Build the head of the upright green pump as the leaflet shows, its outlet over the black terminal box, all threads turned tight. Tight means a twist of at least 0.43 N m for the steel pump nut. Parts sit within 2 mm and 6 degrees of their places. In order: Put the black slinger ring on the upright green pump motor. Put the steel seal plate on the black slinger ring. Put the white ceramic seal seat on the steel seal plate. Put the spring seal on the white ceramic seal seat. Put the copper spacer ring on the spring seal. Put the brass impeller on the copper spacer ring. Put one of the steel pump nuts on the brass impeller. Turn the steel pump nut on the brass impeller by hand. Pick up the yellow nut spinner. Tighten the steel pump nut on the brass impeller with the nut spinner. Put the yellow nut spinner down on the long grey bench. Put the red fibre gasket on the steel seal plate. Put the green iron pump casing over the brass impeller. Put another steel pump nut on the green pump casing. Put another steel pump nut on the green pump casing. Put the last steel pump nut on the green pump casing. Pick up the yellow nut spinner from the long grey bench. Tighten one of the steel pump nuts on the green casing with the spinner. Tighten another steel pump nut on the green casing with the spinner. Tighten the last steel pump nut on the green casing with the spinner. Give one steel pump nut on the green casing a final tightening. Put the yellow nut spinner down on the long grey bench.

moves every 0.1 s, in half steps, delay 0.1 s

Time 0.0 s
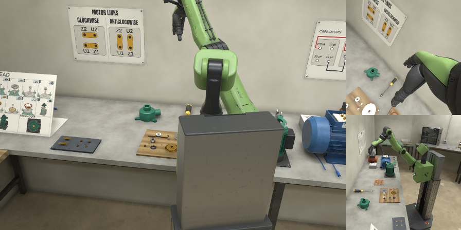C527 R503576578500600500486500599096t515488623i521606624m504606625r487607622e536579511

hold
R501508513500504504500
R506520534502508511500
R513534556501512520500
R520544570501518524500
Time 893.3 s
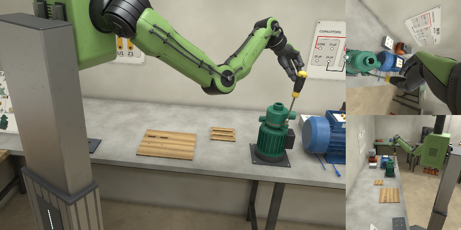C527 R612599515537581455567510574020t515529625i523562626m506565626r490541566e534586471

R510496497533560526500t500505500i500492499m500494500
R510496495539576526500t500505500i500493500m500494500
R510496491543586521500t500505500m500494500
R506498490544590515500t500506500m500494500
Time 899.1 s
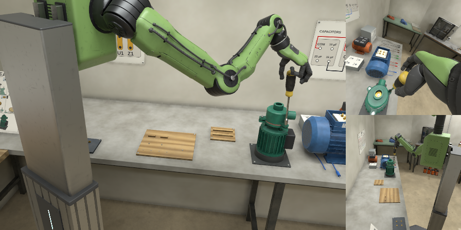C527 R609599513508598519592500461052t515513625i524580626m506580626r490540566e535585466

Rt500504500i500495500m500494500
Rt500504500i500495500m500494500
Rt500504500i500494500m500494500
Rt500504500i500494500m500494500
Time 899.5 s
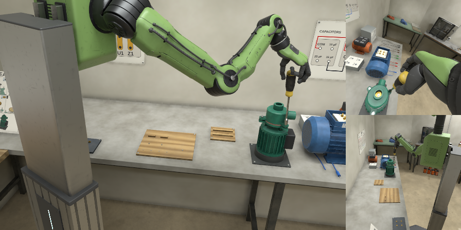C527 R609599513508598519592500461041t515517625i524573626m506573626r490540566e535585466

Rt500505500i500494500m500494500
Rt500505500i500494500m500494500
Rt500505500i500494500m500494500
Rt500501500i500494500m500499500
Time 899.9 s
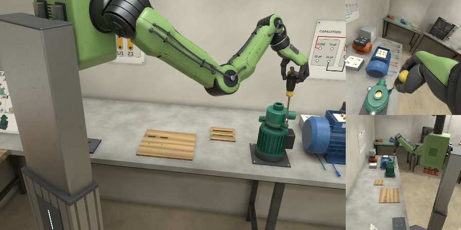C527 R609599513508598519592500461030t515521625i524566626m506566626r490540566e535585466

Rt500505499i500498499m500497499
Rt501513497i499496498m500495497r500500497
Rt501518496i499494498m500493497
Rt501514497i499494498m500494497r500500497
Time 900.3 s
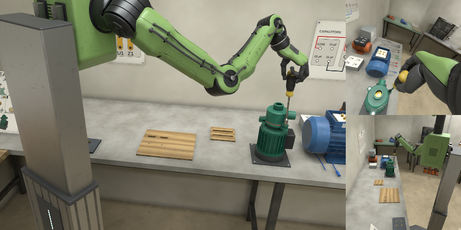C527 R609599513508598519592500461028t515522624i524565625m506565625r490540565e535585466

Rr500500497
Rr500500497
Rm500493498r500500497
Rt501514497r500500497
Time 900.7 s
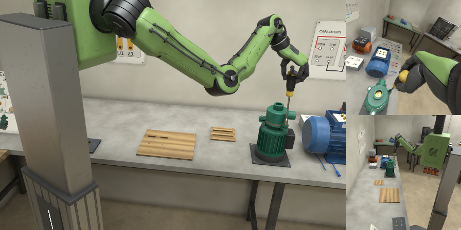C527 R609599513508598519592500461027t515523624i524565625m506566625r490540561e535585466

hold
R504498501i499493498r500501497
R508498501t501515496m499492497
R510496502500498500500
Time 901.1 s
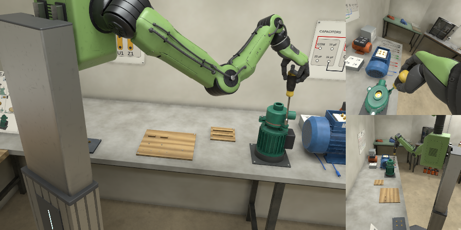C527 R610599513508598519592500461027t515523624i524565625m506565626r490541557e535585466

R510496502t501515496r500501499
R510496502
R508498501t501515497i498492498r500502499
Rm500491497
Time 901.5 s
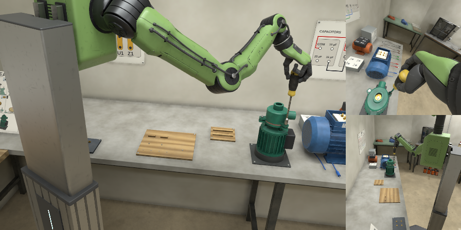C527 R612598514508598519592500462026t516524624i524565625m505566626r490542556e536583467

Rt500516497
Rt500516496
Rt500517496
R500498500498498499500t500511498i499494499m501494498
R500498500497496501500t500502500i500499500m500498500
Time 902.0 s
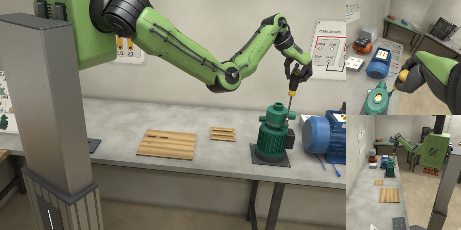C527 R612598514508598519593500462026t516524624i523565625m505565626r490544556e536583467

R500500500492492503500t500499500i500501500m500501500
R501500503486482508500t500498500i500502500m499502500
R502500505477470509500t500497500i500503500m500504500
R503498508466450511500
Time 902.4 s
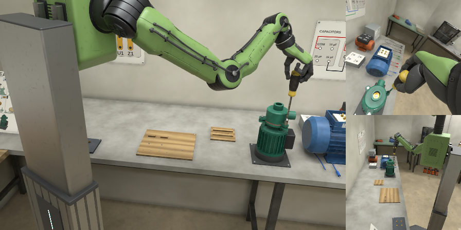C527 R613598514503599512596501471031t516521625i524567626m505568626r490544556e537582469

R502500507458436510500t500499500i500504500m500504500r500499502
R499500508457430507500t500502500m501502499r500499505
R497502507459430501500t499502500r500499505
R495502509459428495500r500499505
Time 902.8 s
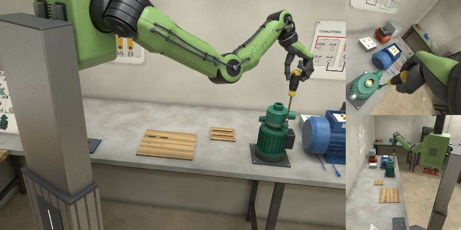C527 R613598514498599483599505515035t516521625i524571626m506571626r490543559e538578474

R493502508459428491500r500499505
R492502505459430484500r500498504
R492502505461434479500r500499503
R490506503466442476500
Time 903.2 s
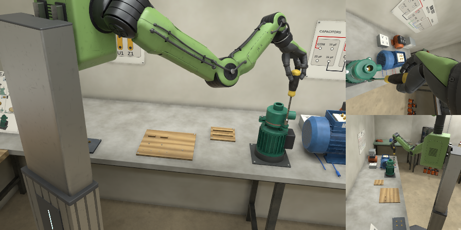C527 R612599515522589459580508560035t515522625i524571626m506571625r490541565e536581474

R493504502474456479500
R496502500486476486500
hold
hold
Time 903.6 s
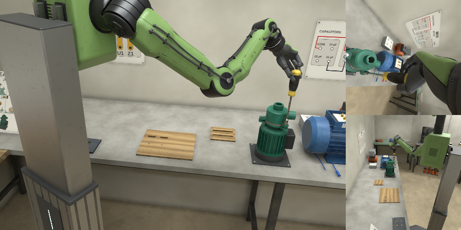C527 R612599515544578455562509578035t515522625i524571626m506571625r490541566e533588469

hold
R500500500501502503500t500505500i500494500m500496500
R500498500503504503500t500506500i500493500m500495500
R500498500504508506500t500506500i500493500m500495500
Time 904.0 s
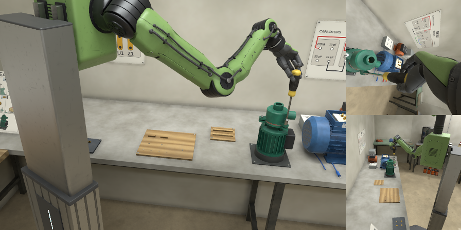C527 R612599515543578455563510577030t515524625i524569626m506569625r490541566e533588469

R502498501507514509500t500500499i500498499m500495500
R504498500515528516500m500495500
R507498498522542521500m500495500
R510496497532560527500t500504499i500497499m500499499
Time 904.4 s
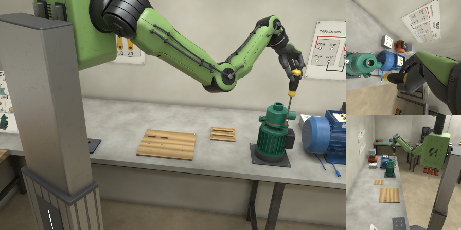C527 R612599515529585456573510567027t515523624i524566626m506564626r490541566e534585472

R510496495539576526500t501513498i499494499m500497498r500500498
R509496493543586521500t502520495i499491498m500494497r500500497
R506498490544590513500t502521494i498490497m500492496
R502498488543592506500i498489497m499491497r500500497
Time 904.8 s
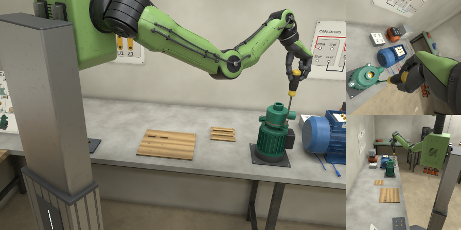C527 R613599515494597477597512522024t515526624i524565625m506563625r490541563e538576477

R500498489543590499500r500500497
R497500490545590489500
R495500492546588481500m500492498r500500497
R492502493550580470500
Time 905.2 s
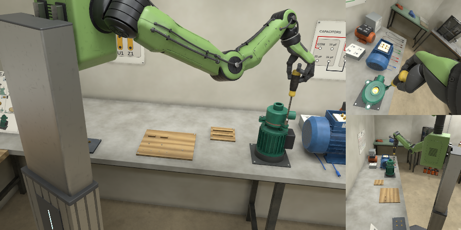C527 R613599513494599514592511462023t515526624i523565626m505563624r490541560e539576474

R490504494556568461500
R489506496552546458500r500501498
R491506496543524461500
R496504500527508474500
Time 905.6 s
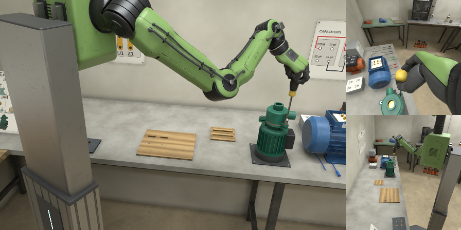C527 R612599512531585543572509431023t515525624i523564625m506563624r490541557e534587462

Rr500501499
hold
R500502506
Rt501516496i499493498m500494498
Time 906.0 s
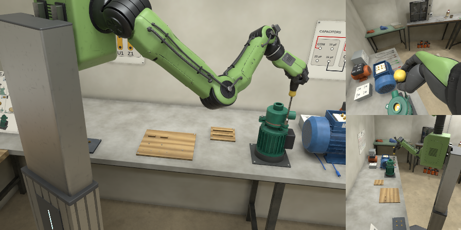C527 R612599513538578549571509430023t514525624i523564625m506563624r490542556e532590455

R499502502499500504500t500505499i500498499m500498499
R501500503495500507500t500499500i500501500m500501500
R504500506485496516500t500498500i500502500m500502501
R507498509476490523500t500497500i500503500m500503501
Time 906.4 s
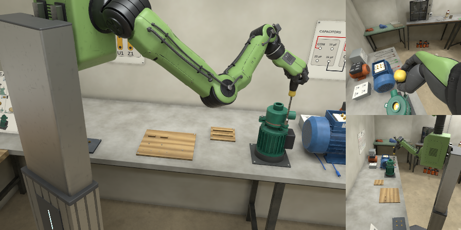C527 R612599513535581547571510430026t514523624i523565625m506564624r490543556e532590457

R509496510464476533500t500497500i500504500m500504500
R510494508455456540500
R510492508447432538500t501500500i500504500m500504500r500498504
R507496509448412529500t501501500r500499505
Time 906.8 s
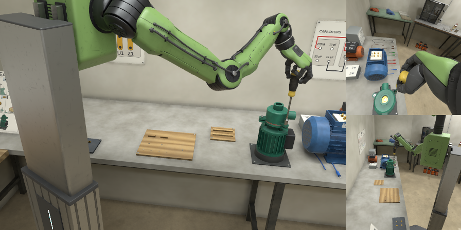C527 R613599514505596526583511445033t514521624i523569625m506568624r490542556e537582469

R503498510449402517500r500499505
R498498510450398507500r500499506
R496500511452398497500t500501500
R494502510450400490500
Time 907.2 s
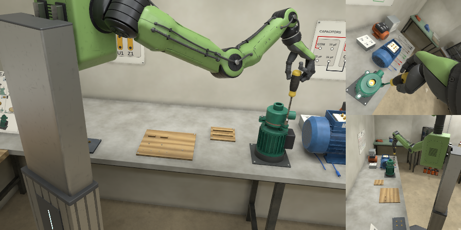C527 R613598514490598485599511508034t515522624i523571625m506571625r490540564e539574476

R490504509450402479500
R486504508451406471500r500500501
R486506503459424467500
R489504500472446472500
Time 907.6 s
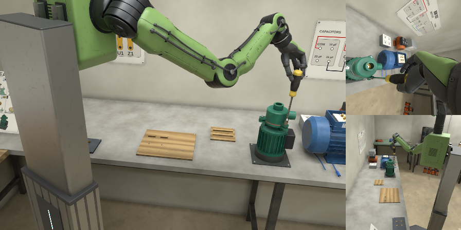C527 R612599515527586456575510566034t515522624i523571625m506571625r490540566e536582474

R496502500485472484500
R499500502
hold
R499500502500500500500
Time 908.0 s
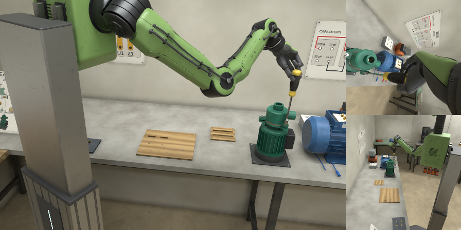C527 R612599515544578455563510577034t515522624i523571625m506571625r490540566e533588469

hold
Rt500502500i500497500m500499500
R500500500502502501500t500505500i500495500m500496500
R502500501501504503500i500495500
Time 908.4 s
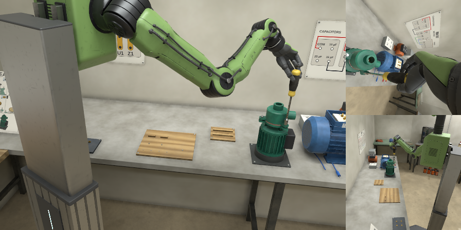C527 R612599515544578455563510577032t515523624i523570625m506570625r490540566e532588469

R502500501504508506500t500499500i500499500m500496501
R502498501505512508500t500502499i500498499m501500500
R504498500512524513500t501511498i500494499m500497499r500500499
R507496498520538521500t502519495i499491498m500495497r500500497
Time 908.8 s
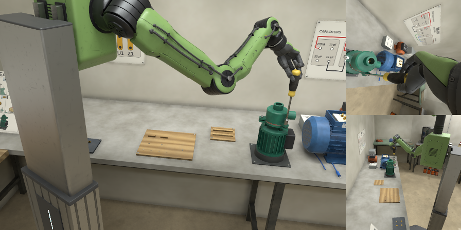C527 R612599515537581455567510573030t515523624i524568625m506567625r490540566e533586470

R508496497530558527500t502522494i499489497m499492497
R510496495539574528500t502520495r500500497
R509496493543584521500i498488497r500500497
R508498490544588515500t503519495m500493498
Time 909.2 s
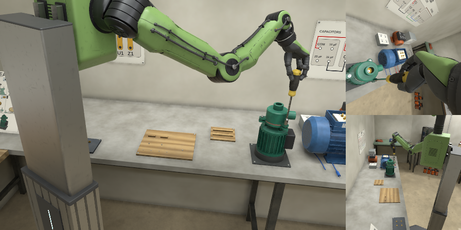C527 R613599515502594467591511540026t514527624i524568626m506566624r490540562e537578476

R504498489545590506500r500500497
R502498490543592499500t504517495i499489497m500494498
R497500492544590491500t504516496r500501497
R494500493545588483500t503514496i499491497m500496499
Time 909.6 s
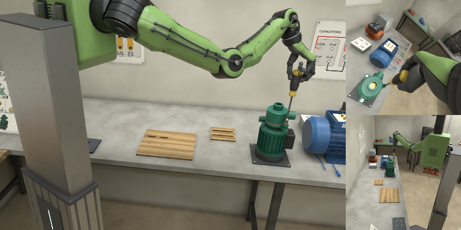C527 R613599514489599502597512480025t514526624i524568626m506566624r490540559e540575476

R492502493549582472500r500501498
R490504492555572463500r500501498
R490506494552550458500i498491498r500501499
R490506494545528460500t503516496i498490498m501494499r500501499
